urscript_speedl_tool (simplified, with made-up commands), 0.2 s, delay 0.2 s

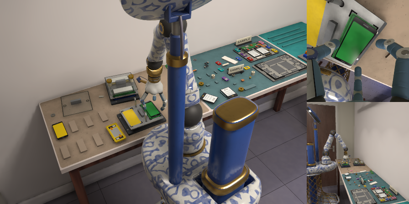R -36 979 1146, -5 100 -3, 89 6 44, 82, tips 0 -49 147, 42 24 146, -42 25 147. Base. Camera 1046, -2 64 77, 100 4 0

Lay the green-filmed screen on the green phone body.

speedl(in_tool([0.004, -0.004, 0.023, 0.12, 0.02, 0.00]), a=5)
rq_move(109)
set_thumb([0.000, 0.000, 0.000])
set_index([0.000, 0.000, 0.000])
set_middle([0.000, 0.000, 0.000])
set_base([0.000, 0.000, 0.00])
